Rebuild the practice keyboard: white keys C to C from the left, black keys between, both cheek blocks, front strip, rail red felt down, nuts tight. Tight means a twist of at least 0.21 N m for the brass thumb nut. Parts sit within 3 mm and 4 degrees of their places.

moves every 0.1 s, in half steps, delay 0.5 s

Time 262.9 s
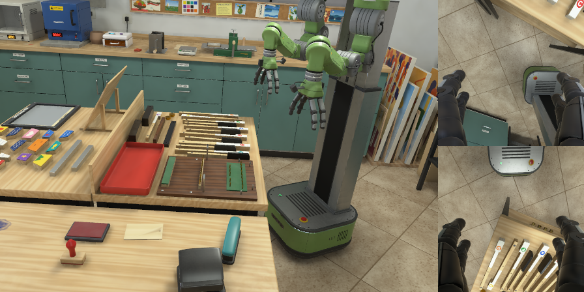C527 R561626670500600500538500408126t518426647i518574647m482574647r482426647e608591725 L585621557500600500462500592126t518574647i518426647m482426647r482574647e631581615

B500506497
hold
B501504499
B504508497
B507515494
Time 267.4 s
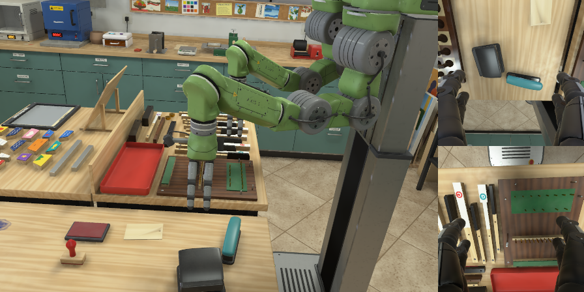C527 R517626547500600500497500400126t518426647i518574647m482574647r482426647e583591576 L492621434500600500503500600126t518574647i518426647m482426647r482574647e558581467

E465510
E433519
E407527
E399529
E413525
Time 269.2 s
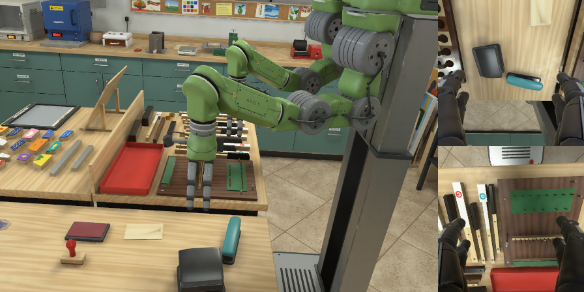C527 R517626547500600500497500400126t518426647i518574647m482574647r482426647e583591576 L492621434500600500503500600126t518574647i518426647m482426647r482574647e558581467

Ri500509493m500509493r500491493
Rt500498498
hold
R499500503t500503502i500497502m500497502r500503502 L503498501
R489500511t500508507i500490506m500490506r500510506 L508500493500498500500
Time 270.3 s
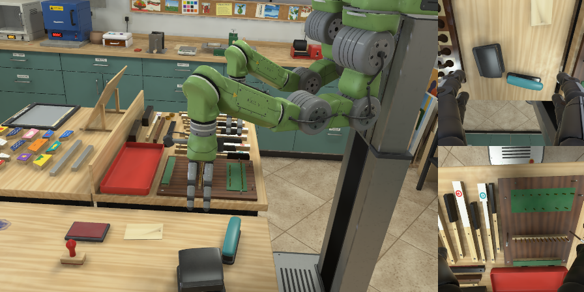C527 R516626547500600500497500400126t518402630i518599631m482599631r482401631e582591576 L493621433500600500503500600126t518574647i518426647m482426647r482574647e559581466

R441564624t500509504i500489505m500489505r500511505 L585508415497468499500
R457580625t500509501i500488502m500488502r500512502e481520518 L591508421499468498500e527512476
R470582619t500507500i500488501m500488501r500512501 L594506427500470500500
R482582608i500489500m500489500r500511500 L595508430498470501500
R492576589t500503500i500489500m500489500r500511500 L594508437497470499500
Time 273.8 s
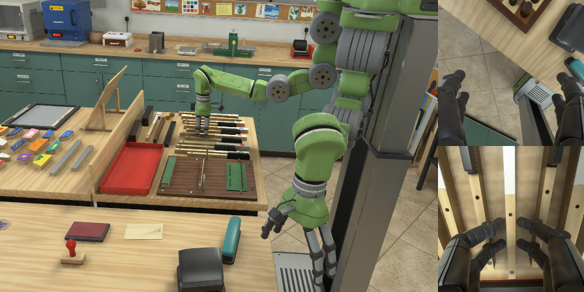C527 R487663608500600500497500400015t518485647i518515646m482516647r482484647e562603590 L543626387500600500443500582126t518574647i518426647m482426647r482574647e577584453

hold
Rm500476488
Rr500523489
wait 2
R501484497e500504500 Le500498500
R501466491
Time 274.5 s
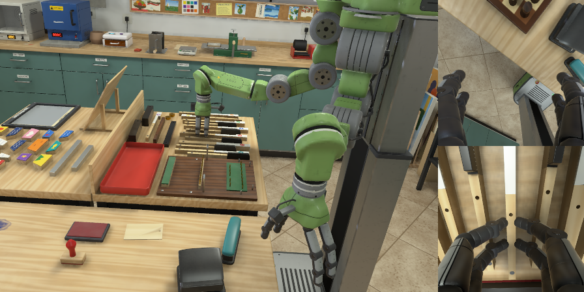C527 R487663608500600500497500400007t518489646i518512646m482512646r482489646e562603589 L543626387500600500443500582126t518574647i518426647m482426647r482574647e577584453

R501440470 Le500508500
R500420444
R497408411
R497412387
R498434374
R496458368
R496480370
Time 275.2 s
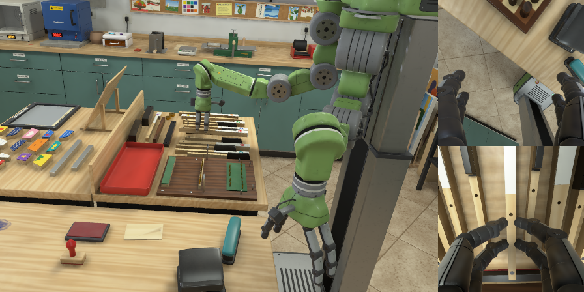C527 R487654603500600500497500400007t518489646i518512646m482512646r482489646e562602589 L543626387500600500443500582126t518574647i518426647m482426647r482574647e577584453

R496492370497498499500
R496498370
R498498370
R498498370
R498500370
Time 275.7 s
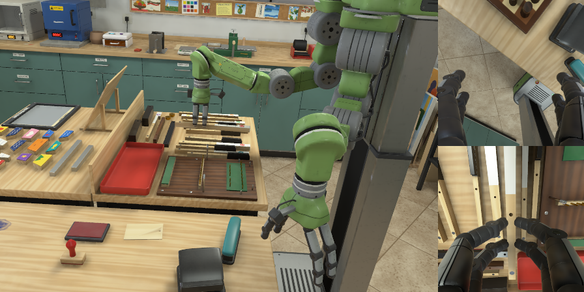C527 R485637572500600501497501400007t518489646i518512646m482512646r482489646e560595580 L543626387500600500443500582126t518574647i518426647m482426647r482574647e576585453

R496510370e470486441
R497524372498498501500
R499544382
R498556396
R499548425
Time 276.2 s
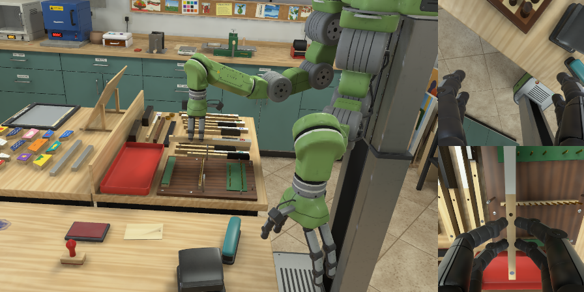C527 R484637537500600501497501400007t518489646i518512646m482512646r482489646e554594566 L543626387500600500443500582126t518574647i518426647m482426647r482574647e577585453

R501530454
R503514480
hold
hold
R503500503498500501500
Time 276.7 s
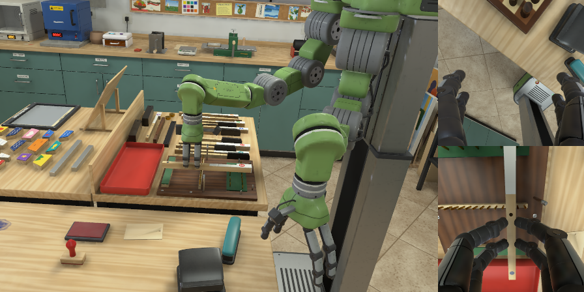C527 R482647506501600501498501400007t518489646i518512646m482512646r482489646e546592550 L543626387500600500443500582126t518574647i518426647m482426647r482574647e577585453

hold
R501500502
hold
R499502503
R501504502
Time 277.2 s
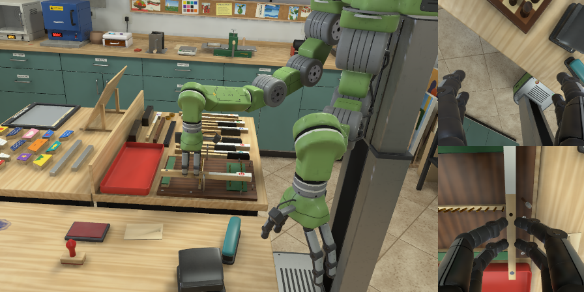C527 R482650502500600500498500400007t518489646i518512646m482512646r482489646e545592547 L543626387500600500443500582126t518574647i518426647m482426647r482574647e577584453

R501508502
R503510501
R503510503
R503510503
R501510504
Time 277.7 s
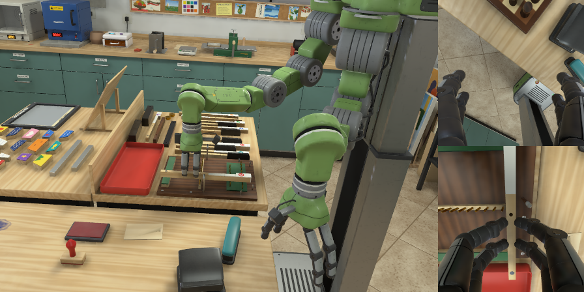C527 R482651502500600500498500400007t518489646i518512646m482512646r482489646e545593547 L543626387500600500443500582126t518574647i518426647m482426647r482574647e577584453

R503508501
R503508501
R503510501
R501508502
R501504502
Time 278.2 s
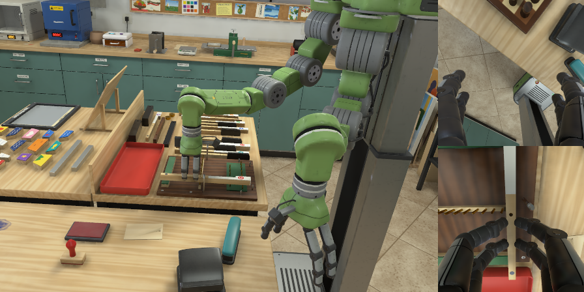C527 R482654502500600500498500400007t518489646i518512646m482512646r482489646e545593547 L543626387500600500443500582126t518574647i518426647m482426647r482574647e577584453

hold
R503500503
hold
Rt500512495i500480491m500482492r500517493
Rt500504499i500493498m500494498r500506498
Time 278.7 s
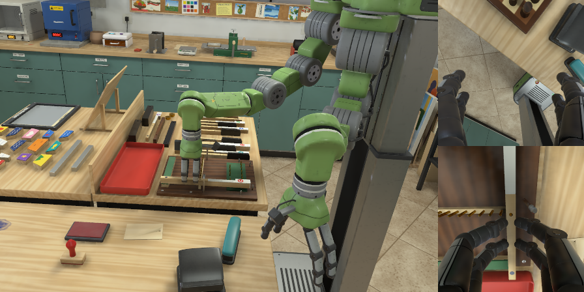C527 R482657502500600500498500400007t518489646i518512646m482512646r482489646e545594547 L543626387500600500443500582126t518574647i518426647m482426647r482574647e577584453

Rt500499500i500501500m500501500r500499500
Rt500499500i500501500m500501500
Rt500498500i500502500m500502500r500499500
Rt500498500i500502500m500502500r500498500
Rt500496500i500503500m500503500r500496500
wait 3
Rr500499500
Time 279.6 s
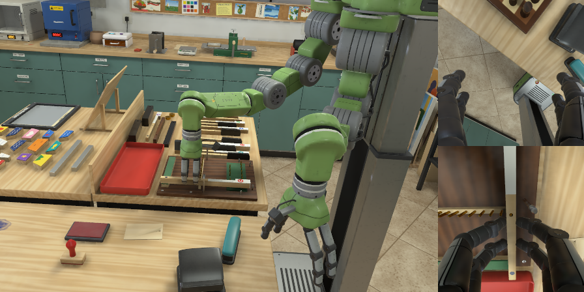C527 R482657502500600500498500400012t518487647i518515647m482514647r482487646e545594547 L543626387500600500443500582126t518574647i518426647m482426647r482574647e577584453

R501492502t500499500
R501484504
R503472512
R506460526t500501500i500499500m500499500r500501500
R507440557
R510426591
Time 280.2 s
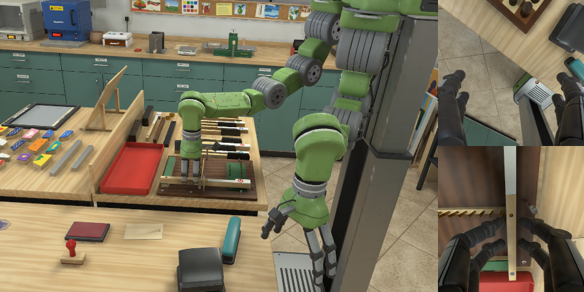C527 R482657502500600500498500400019t518483647i518517647m482517647r482483646e545594547 L543626387500600500443500582126t518574647i518426647m482426647r482574647e577584453

R513442620
R515468636
R516488644
R514496645
R514500645
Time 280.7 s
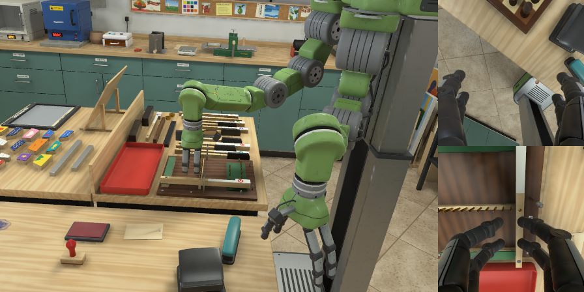C527 R482648508500600499498499400018t518483647i518517647m482517647r482483646e547594551 L543626387500600500443500582126t518574647i518426647m482426647r482574647e577584453

R513502643
R514502645e528492549 Le500502500
R514500645
R517500646
R516502644
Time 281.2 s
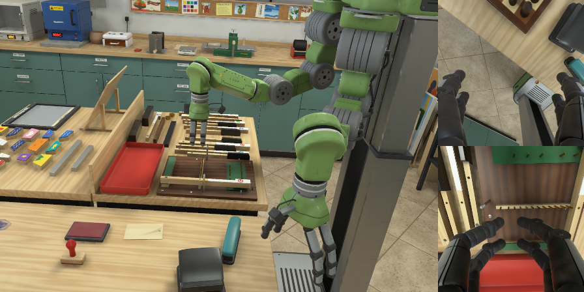C527 R486640539499600499498499400018t518483647i518517647m482516647r482483646e557597568 L543626387500600500443500582126t518574647i518426647m482426647r482574647e577584453

R514500645
R514500645
R514500645
R514500645
R517502646
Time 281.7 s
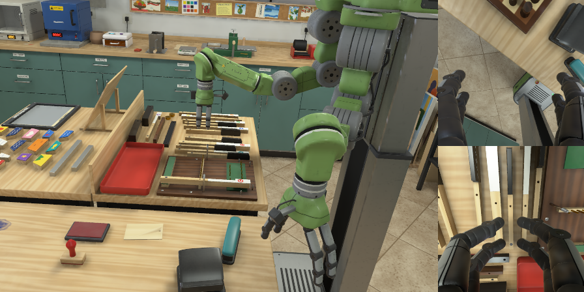C527 R489640580500600499498499400018t518483647i518517647m482516647r482483646e564597581 L543626387500600500443500582126t518574647i518426647m482426647r482574647e576585453

R516504644
R515518647503502501500
R513536643e476496565
R515560636e480496564
R513572622
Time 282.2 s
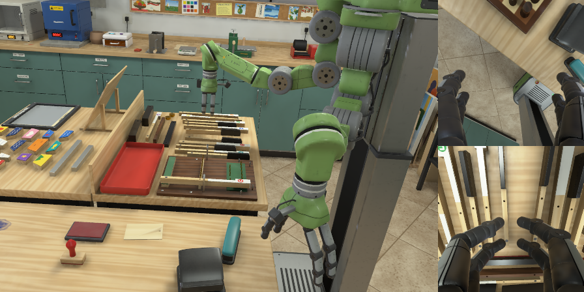C527 R493640618500600499498499400018t518483647i518517647m482516647r482483646e563595593 L543626387500600500443500582126t518574647i518426647m482426647r482574647e576585453

R510562591
R507540557
R506518526
R503504507
hold
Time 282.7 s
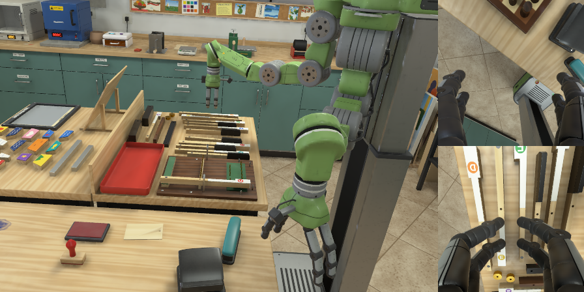C527 R497648655501600499498499400018t518483647i518517647m482516647r482483646e558593610 L543626387500600500443500582126t518574647i518426647m482426647r482574647e576585453

hold
hold
hold
hold
R500500500
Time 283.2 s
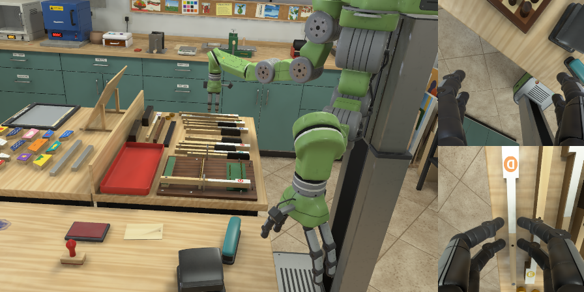C527 R498657669500600499498499400018t518483647i518517647m482516647r482483646e555593617 L543626387500600500443500582126t518574647i518426647m482426647r482574647e576585453

hold
R502500499
hold
hold
R502508499
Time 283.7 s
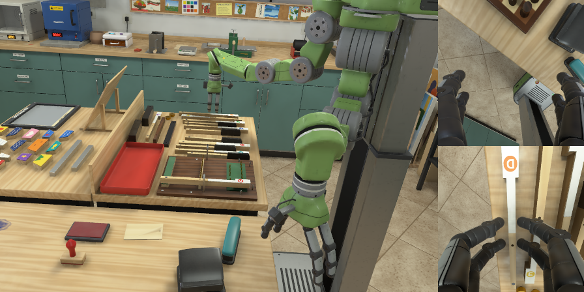C527 R498657669500600500498500400018t518483647i518517647m482516647r482483646e555593617 L543626387500600500443500582126t518574647i518426647m482426647r482574647e576585453

R501516497
R501522497
R502522499
R502518499
R500508500t500503500i500497500m500497500r500502500
R502504499t500506500i500494500m500495500r500505500
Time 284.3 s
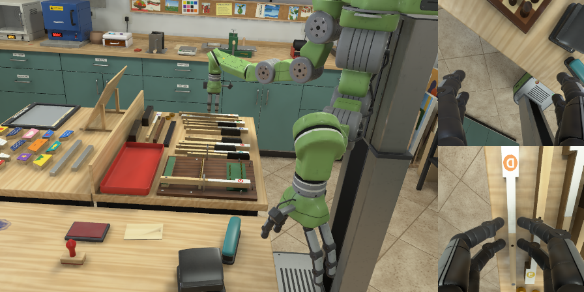C527 R498658669500600500498500400018t518483647i518517647m482516647r482483646e555594617 L543626387500600500443500582126t518574647i518426647m482426647r482574647e576585453

Rm500495500
Rt500506500i500494500m500495500r500505500
Rt500504498i500495498m500496498r500504499
Rt500510495i500485493m500486494r500513494
Rt500516492i500477488m500478489r500521490
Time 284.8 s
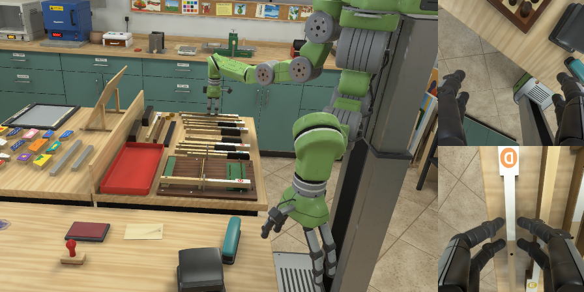C527 R498663668500600500498500400017t518483647i518517647m482516647r482483646e555595617 L543626387500600500443500582126t518574647i518426647m482426647r482574647e576585453

Rt500518491i500475486m500476487r500524487
Ri500475487m500476488r500523488
Rm500477488
hold
hold
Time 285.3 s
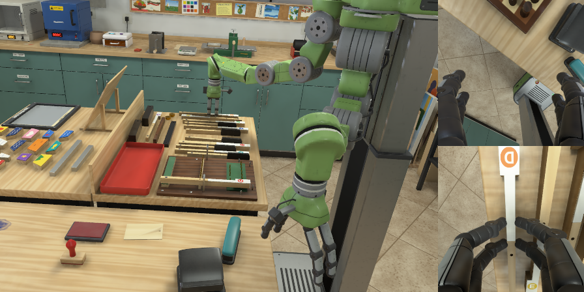C527 R498664668500600500498500400009t518488647i518512647m482512646r482488646e555595617 L543626387500600500443500582126t518574647i518426647m482426647r482574647e576585453

hold
hold
R502496499
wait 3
R501482491
R500462478
R500434451
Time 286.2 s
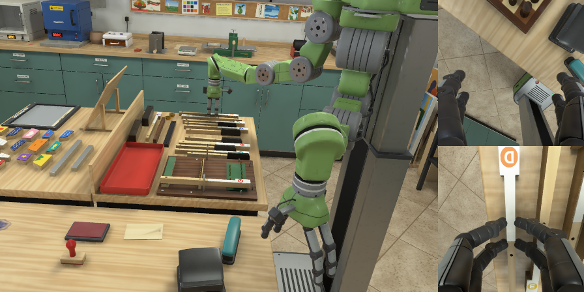C527 R498664668500600500498500400007t518489646i518512646m482512646r482488646e555595617 L543626387500600500443500582126t518574647i518426647m482426647r482574647e576585453

R500414423
R497406394
R496412375
R496438364
R496466364
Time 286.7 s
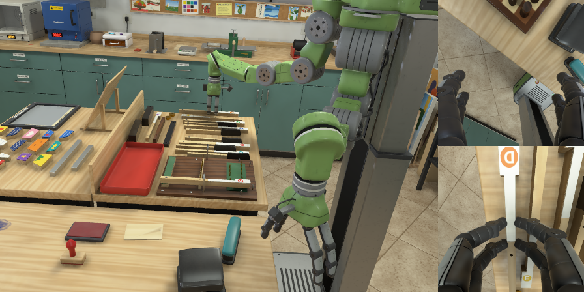C527 R498658665500600500498500400007t518489646i518512646m482512646r482488646e556595616 L543626388500600500443500582126t518574647i518426647m482426647r482574647e576585453

R498488363
R497496361
R499500361
R501500360497498499500
R503500359
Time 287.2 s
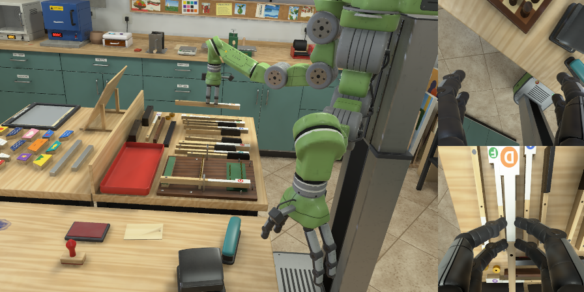C527 R496638635499600501498501400007t518489646i518512646m482512646r482488646e562593600 L543626387500600500443500582126t518574647i518426647m482426647r482574647e576585453

R504500357e507504463
R506500356e505502464
R508500357
R509500359
R510500361e485498461
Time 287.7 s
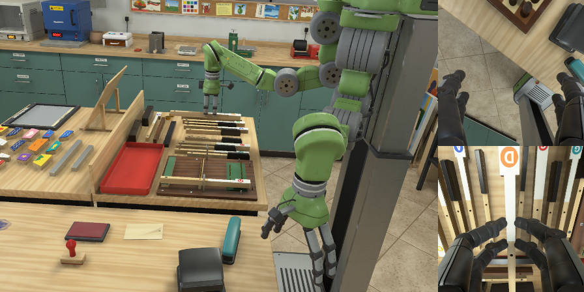C527 R495637598500600501498501400007t518489646i518512646m482512646r482488646e568596587 L543626387500600500443500582126t518574647i518426647m482426647r482574647e576585453

R512500360e483494457
R512500362e479494452
R513508364
R512520366
R514542376
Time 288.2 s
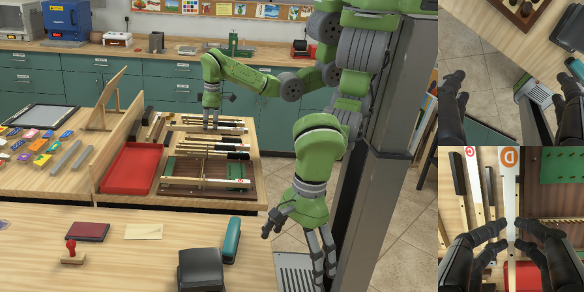C527 R496637560500600501498501400007t518489646i518512646m482512646r482488646e568597577 L543626387500600500443500582126t518574647i518426647m482426647r482574647e576585453

R513556390
R510550421
R507534452
R506518478
hold
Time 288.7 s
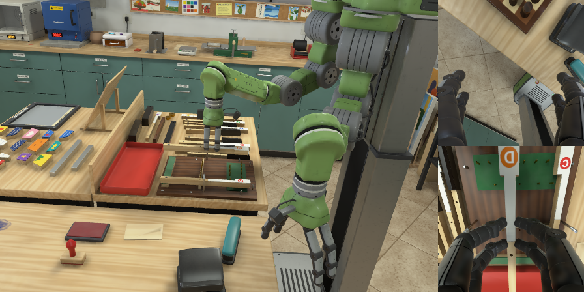C527 R498640524500600501498501400007t518489646i518512646m482512646r482488646e563597564 L543626387500600500443500582126t518574647i518426647m482426647r482574647e576585453

hold
hold
hold
hold
hold
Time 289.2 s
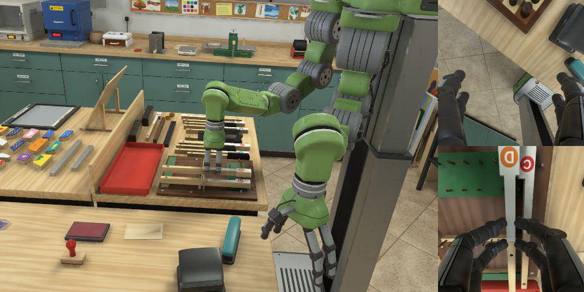C527 R500650509500600501498501400007t518489646i518512646m482512646r482488646e560601555 L543626387500600500443500582126t518574647i518426647m482426647r482574647e577585453

R501498504
hold
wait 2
R501500502
R501502502
R501504502
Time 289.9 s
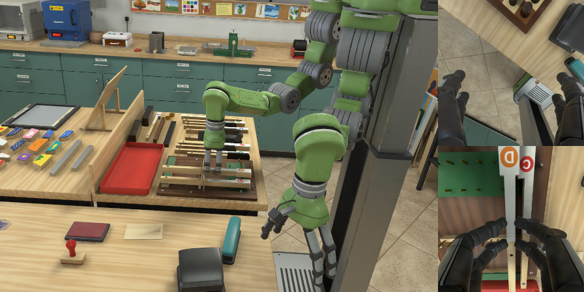C527 R500650509500600500498500400007t518489646i518512646m482512646r482488646e560601555 L543626387500600500443500582126t518574647i518426647m482426647r482574647e576585453

R501506502
R501506502
R503508501
R503508501
R503508501
R501508502
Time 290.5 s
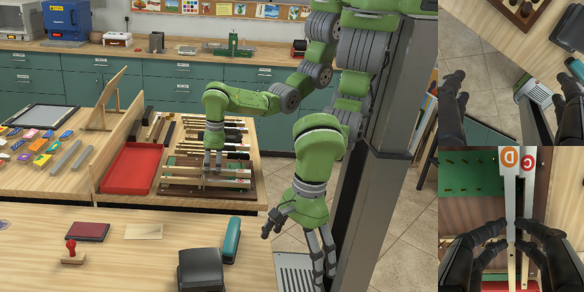C527 R500651509500600500498500400007t518489646i518512646m482512646r482488646e560601555 L543626387500600500443500582126t518574647i518426647m482426647r482574647e576585453

R503508503
R503506503
hold
hold
hold
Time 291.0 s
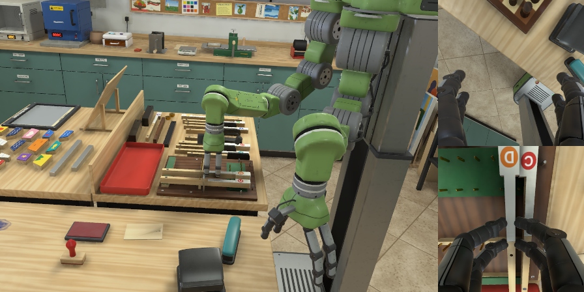C527 R499654509500600500498500400007t518489646i518512646m482511646r482488646e560602555 L543626387500600500443500582126t518574647i518426647m482426647r482574647e576585453

Rt500509496i500487495m500488495r500512495
Rt500499500i500499500m500499500r500501500
Ri500501500m500501500r500499500
Rt500499500i500501500m500501500r500499500
Rt500499499i500502499m500502499r500498499
Rt500498499i500502499m500502499r500498499
